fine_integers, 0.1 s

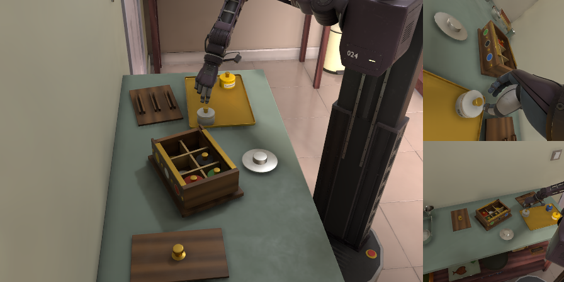R 363 -415 105, 8 -17 -98, 90 44 0, 22, tips 13 22 105, 20 57 105, 5 57 106, -8 33 56, -18 33 50. Base. Camera 1314 406 914, -60 -50 -62, -65 76 1
36267,-41533,10472,15802,25214,-1467,2222,1283,2213,10472,1966,5650,10518,549,5740,10564,-831,3346,5558,-1782,3279,4999,0,0,0

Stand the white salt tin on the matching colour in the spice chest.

36193,-41476,8761,15800,25212,-1469,2762,1283,1913,10472,1966,5950,10518,549,5939,10564,-835,3337,5557,-1727,3284,4922,2,-3,2
